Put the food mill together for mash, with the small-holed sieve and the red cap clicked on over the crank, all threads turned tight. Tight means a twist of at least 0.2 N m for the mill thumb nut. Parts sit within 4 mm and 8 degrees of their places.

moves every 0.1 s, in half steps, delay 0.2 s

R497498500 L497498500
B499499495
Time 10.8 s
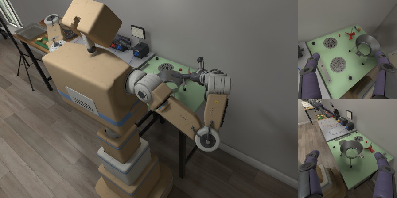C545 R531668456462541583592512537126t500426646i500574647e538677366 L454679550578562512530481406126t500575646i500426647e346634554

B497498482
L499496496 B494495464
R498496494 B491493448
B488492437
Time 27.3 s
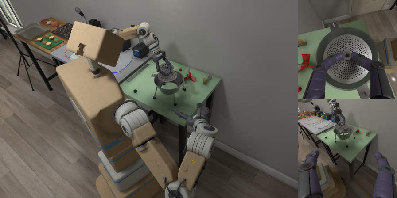C545 R530689412490541591599512505126t500426646i500574647e507697324 L508719520537579451420500440015t500516645i500484646e428665553

L496542501
L496528501
L496514501
hold
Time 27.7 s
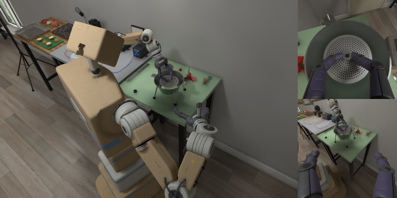C545 R530688412490541591599512505126t500426646i500574647e507697324 L510728518536579450419500441015t500516645i500484646e430671551

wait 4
L496496501
hold
hold
hold
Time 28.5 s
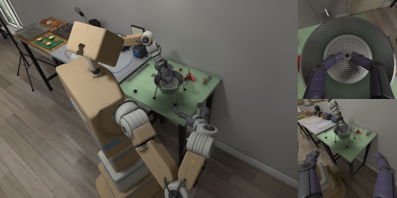C545 R530688412490541591599512505126t500426646i500574647e507697324 L509732519537579450420500441015t500516645i500484646e430672551

L496502501
L496508501
L496516501
L497522500
L497524500
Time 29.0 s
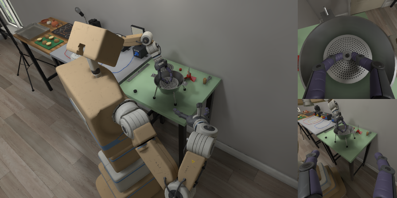C545 R530688412490541591599512505126t500426646i500574647e507697324 L509733519537579450420500441015t500516645i500484646e429673551

L497524500
L497522500500500497500
L497520500
L497514502
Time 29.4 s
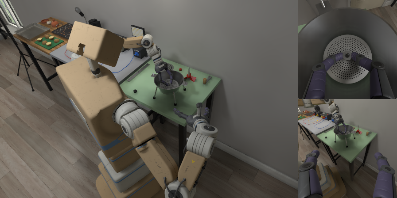C545 R530688412490541591599512505126t500426646i500574647e507697324 L509738519536579450420500441015t500516645i500484646e430675550

L497508502
hold
L496500498
hold
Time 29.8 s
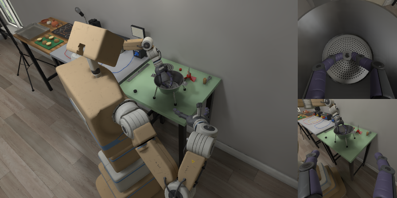C545 R530688412490541591599512505126t500426646i500574647e507697324 L509742519537578450419501441015t500516645i500484646e429678550

hold
Lt500489496i500516494
Lt500496499i500506498
Lt500501500i500499500
Lt500503500i500497500
Lt500505500i500495500
Lt500513500i500488500
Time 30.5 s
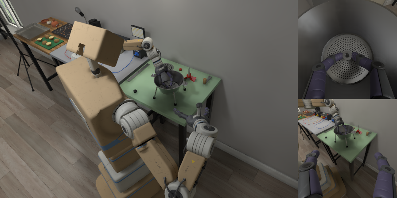C545 R530688412490541591599512505126t500426646i500574647e507697324 L509742519537578450419501441016t500516646i500484646e429678550

Lt500511500
Li500493500
Lt500502500i500497500
hold
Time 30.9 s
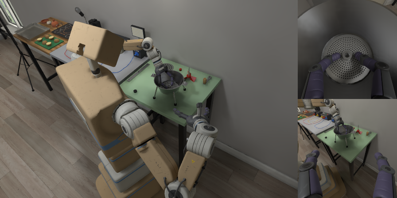C545 R530688412490541591599512505126t500426646i500574647e507697324 L509742519537579451420501441037t500527646i500474646e429678550

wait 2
L497496500
L497486500
L496474501
L497454502
L498436501e505460506
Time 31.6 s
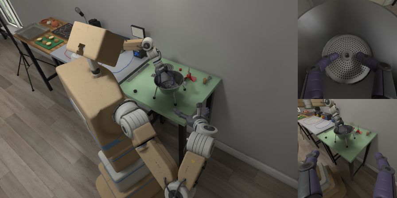C545 R530688412490541591599512505126t500426646i500574647e507697324 L509742519537579450420501441042t500529646i500471646e429678550

L500418503498498501500
L502412506497496500500
L512422516496490498500
L523438528495484496500
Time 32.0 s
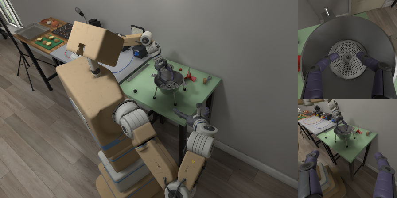C545 R530688412490541591599512505126t500426646i500574647e507697324 L510730519538578451420501440042t500529646i500471646e429671552

L535460539494476495500
L544478547494470492500
L550490555493466490500
L552494559493464490500
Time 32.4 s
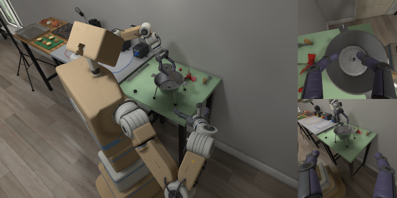C545 R530688412490541591599512505126t500426646i500574647e507697324 L515717524545576453427500432042t500529646i500471646e430665552

L552496559493464490500
L553496556495462489500
L554498557495462489500
L551502557496462488500
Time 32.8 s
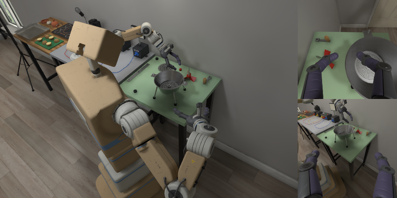C545 R530688412490541591599512505126t500426646i500574647e507697324 L525716535558571460443500418042t500529646i500471646e431667551

L545510552497462485500
L534522547498462487500
L522538538498464487500
L513550528499466488500
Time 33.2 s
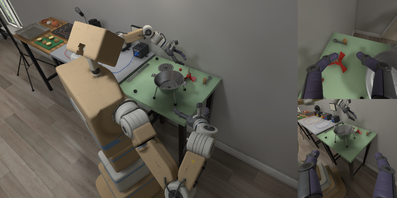C545 R530689412490541591599512505126t500426646i500574647e507697324 L538716548573564477470500405042t500529646i500471646e434671548

L502554520499470488500
L497548512500476490500e481564491
L495538506500484493500e489550488
L495522504500490497500e497530490
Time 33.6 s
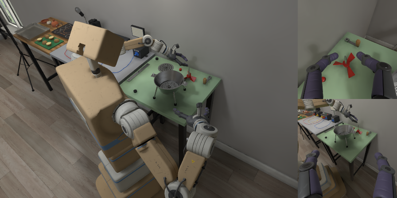C545 R530688412490541591599512505126t500426646i500574647e507697324 L542726555581558494493500400042t500529646i500471646e431682548

L497508500e503512493
L497500500e502504496
L497498500e503498498
hold
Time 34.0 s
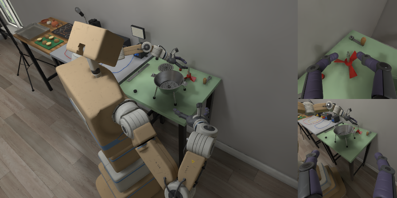C545 R530689412490541591599512505126t500426646i500574647e507697324 L542731556583556501501500400042t500529646i500471646e428689547

hold
L498502501t500496500i500504500
L502508499
L506518498t500496500i500504500
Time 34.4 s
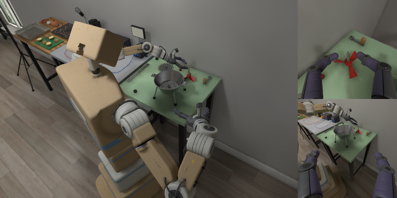C545 R530688412490541591599512505126t500426646i500574647e507697324 L542732556583556501501500400042t500529646i500471646e428689547

L507526500500500497500t500496500i500504500
L507526500t500496500i500504500
L507526500t500496500i500504500
L507522500t500496500i500504500
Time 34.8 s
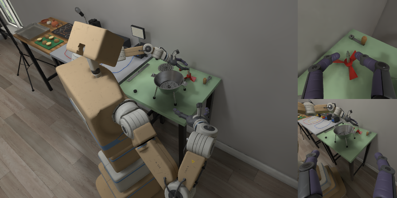C545 R530688412490541591599512505126t500426646i500574647e507697324 L543735556583556501501500400034t500525646i500475646e430690545

L506522498t500496500i500504500
L504514499500500500500t500496500i500504500
L500510500t500496500i500504500
L498502501t500496500i500504500
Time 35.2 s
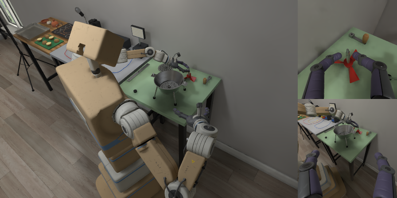C545 R530688412490541591599512505126t500426646i500574647e507697324 L546740556584555501501500400024t500520646i500479646e434692541

Lt500496500i500504500
L497496500t500496500i500504500
Lt500496500i500504500
Lt500496500i500504500
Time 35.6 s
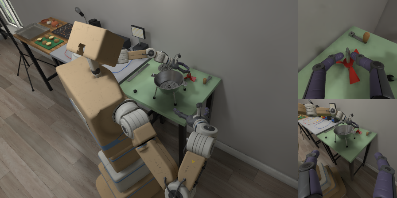C545 R530688412490541591599512505126t500426646i500574647e507697324 L546743556583555501501500400014t500515646i500484646e435692540

Lt500496500i500499500
Lt500498499i500503499
Lt500494497i500511495
Lt500491495i500519492
Lt500489495i500519491
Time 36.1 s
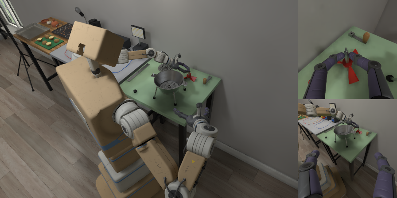C545 R530688412490541591599512505126t500426646i500574647e507697324 L547743556583555501501500400008t500510646i500486647e435692540

Li500518492
hold
hold
hold
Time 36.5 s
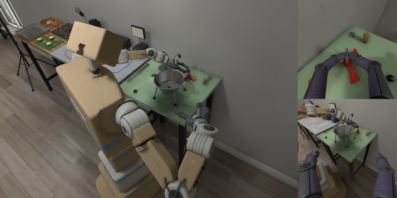C545 R530688412490541591599512505126t500426646i500574647e507697324 L547743556583555501501500400005t500510645i500489646e435692540

L496490501
L496484501
L494468499500502500500
L493452497500506500500
L493430497500512500500
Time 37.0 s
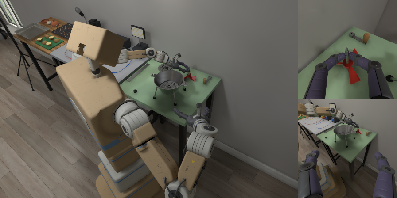C545 R530688412490541591599512505126t500426646i500574647e507697324 L547742556583555501501500400004t500510645i500489646e435691540

L490414497500516500500
L492398496500520500500
L489390495500524500500
L483392490500526500500e514420512
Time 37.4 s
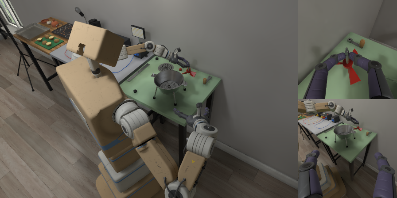C545 R530688412490541591599512505126t500426646i500574647e507697324 L546729556583555495494500400004t500510645i500489646e434685544

L477402482500526500500e507424513
L465422471498526501500e492446513
L451442459498526501500e480474520
L437466444500528500500
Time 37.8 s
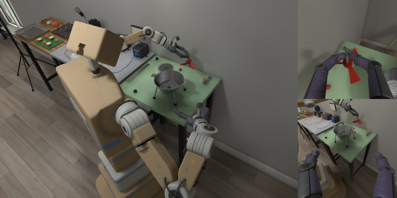C545 R530688412490541591599512505126t500426646i500574647e507697324 L544708553581555481477501403004t500510645i500489646e435671548

L425484431500528500500
L418494424498528501500
L418498424498528501500
L421502424497526500500
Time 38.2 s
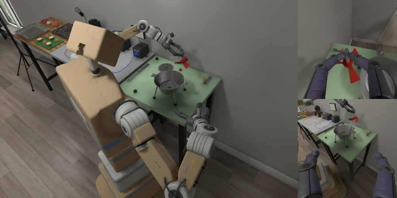C545 R530688412490541591599512505126t500426646i500574647e507697324 L532700542576556467459501409004t500510645i500489646e426670553

L422508426499526498500
L433516438500522500500e464520511
L449528453498518501500
L467544467498512501500
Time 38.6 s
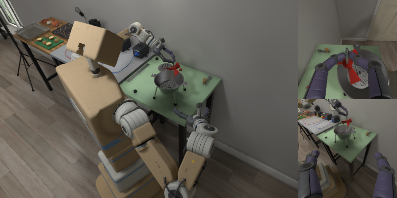C545 R530688412490541591599512505126t500426646i500574647e507697324 L516700527569555454444501417004t500510645i500489646e416677557

L480554482497508500500
L490558493
L496554498
L497544500
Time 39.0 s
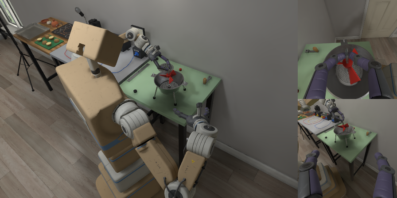C545 R530688412490541591599512505126t500426646i500574647e507697324 L509709519564556447436500423004t500510645i500489646e411682558

L497530500t500488494i500516493
L497516500
hold
L497498500
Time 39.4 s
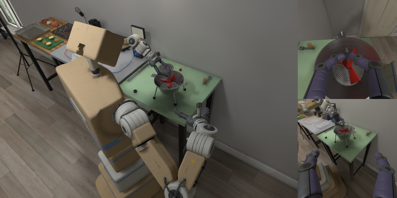C545 R530688412490541591599512505126t500426646i500574647e507697324 L508719519564555447436500423004t500510645i500489646e409687557

hold
hold
L497498500
L497500500
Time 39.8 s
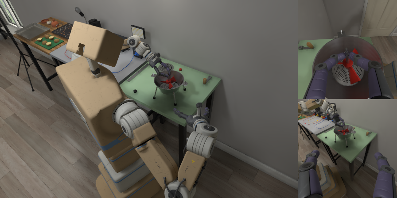C545 R530688412490541591599512505126t500426646i500574647e507697324 L508720519564555447436500423004t500510645i500489646e409688557

L499506498502500499500
L499510498
L499514498
L497514500
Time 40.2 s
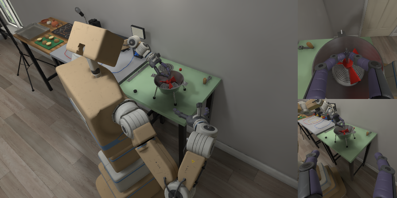C545 R530688412490541591599512505126t500426646i500574647e507697324 L508720519564555447436500423004t500510645i500489646e409688556

L497516500
L497518500
L497514500
L496508501
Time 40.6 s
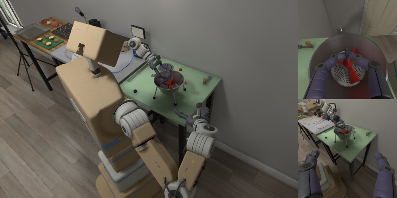C545 R530688412490541591599512505126t500426646i500574647e507697324 L509724519564555447436501423004t500510645i500489646e409690556

hold
hold
L497498500
hold
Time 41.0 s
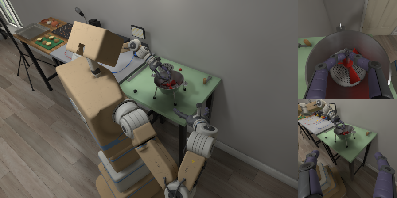C545 R530688412490541591599512505126t500426646i500574647e507697324 L509727519564555447436501423005t500510645i500489646e409691555

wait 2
Lt500494498i500509497
Lt500501500i500501500
Lt500502500i500498500
Lt500504500i500496500
Lt500511500i500489500
Lt500514500i500487500
Lt500510500i500490500
hold
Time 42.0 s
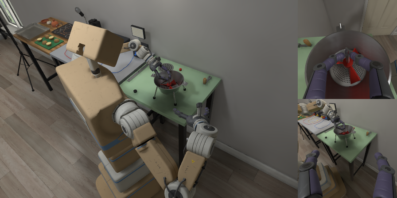C545 R530688412490541591599512505126t500426646i500574647e507697324 L509727519564555447436501423014t500515645i500485646e409691555

hold
hold
L498498501
hold
L497490500
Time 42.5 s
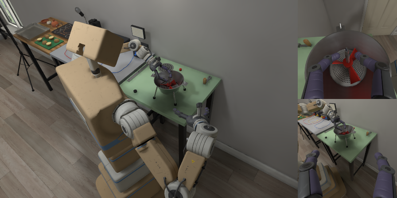C545 R530688412490541591599512505126t500426646i500574647e507697324 L509727519564555447436501423034t500525646i500475646e409691555

L497476500
L497454500
L497428500
L497410500
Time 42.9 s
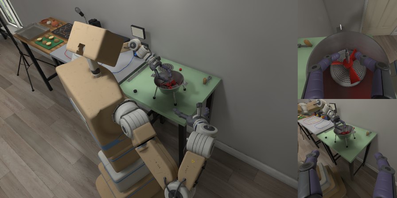C545 R530688412490541591599512505126t500426646i500574647e507697324 L509726519564555447436501423034t500525646i500475646e409690556

L497400500
L497412500e514450509
L497434500
L497460500
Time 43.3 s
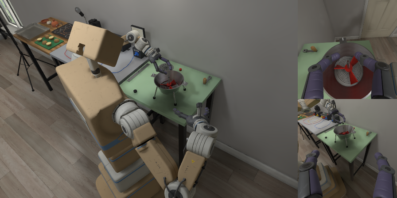C545 R530688412490541591599512505126t500426646i500574647e507697324 L509708519565555447436501423034t500525646i500475646e411683558

L497482500
hold
hold
hold
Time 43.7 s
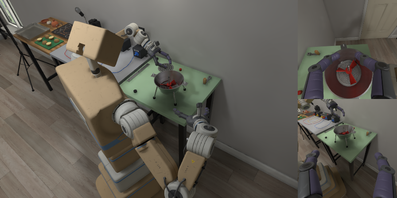C545 R530689412490541591599512505126t500426646i500574647e507697324 L509699519564555447436501423034t500525646i500475646e413677559

Lt500503501i500498501
Lt500515505i500486504
Lt500531505i500469504
Lt500538501i500458500
Lt500532497i500464497
Lt500520496i500478496
